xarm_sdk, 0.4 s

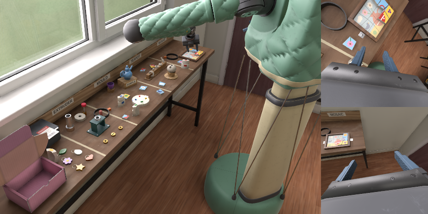R 658 -283 233, 74 34 -59, 56 -79 25, 110. L 626 173 119, 30 -40 -87, -47 -85 23, 51. Base. Camera -1008 1115 927, 75 -33 -57, -38 -93 4
right.set_servo_cartesian([658.2, -283.0, 233.4, 157.2, -50.5, 53.4])
right.set_gripper_position(850)
left.set_servo_cartesian([626.2, 172.9, 119.4, 165.4, -26.5, -22.3])
left.set_gripper_position(391)
base.move(0.0, 0.0, 0.0)

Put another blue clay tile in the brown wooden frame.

right.set_servo_cartesian([658.4, -282.9, 233.5, 157.2, -50.5, 53.4])
left.set_servo_cartesian([556.8, 253.2, 139.1, 165.3, -16.2, -6.9])
